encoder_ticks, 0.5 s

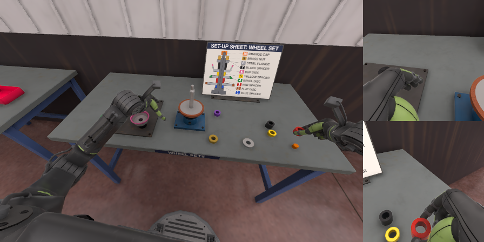R joints 73 83 -82 114 -137 57 -71, 508 -409 917, 39 31 -87, 62 -78 0, 19, tips 15 23 124, 15 69 125, 6 44 66, -10 41 60, -21 41 54. L joints 33 36 -28 117 24 -85 81, 538 190 912, 28 -43 -86, -84 -54 -1, 96, tips 15 17 120, 21 -106 124, 4 -107 125, -12 -108 121, -28 -105 102. Torso joints 375. Base. Camera 100 12 1342, 66 11 -74, 17 -99 0
2876,2989,1118,3348,492,2692,1238,19,15,23,124,15,69,125,6,44,66,-10,41,60,-21,41,54,2427,2461,1732,3382,2325,1076,2968,96,15,17,120,21,-106,124,4,-107,125,-12,-108,121,-28,-105,102,375,0,0,2048

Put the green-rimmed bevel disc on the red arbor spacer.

2946,2858,1160,3394,554,2803,1185,3,15,29,123,16,64,124,6,44,66,-10,41,60,-21,41,54,2284,2593,1888,3438,2332,1061,3051,96,15,9,123,21,-104,125,4,-105,126,-12,-107,121,-28,-105,102,375,0,0,2048
